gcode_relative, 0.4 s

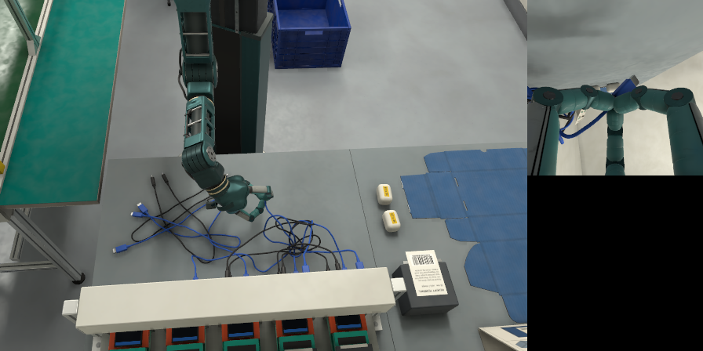R 308 283 74, -47 65 -59, -84 -12 53, 1, tips 0 -10 136, 6 3 133, -9 5 137. Base. Camera 838 427 1086, -50 -15 -85, -35 94 4

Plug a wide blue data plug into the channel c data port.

G91 G1 X10.6 Y-1.9 Z21.5 A1.7 B8.5 C-13.3 S0.0
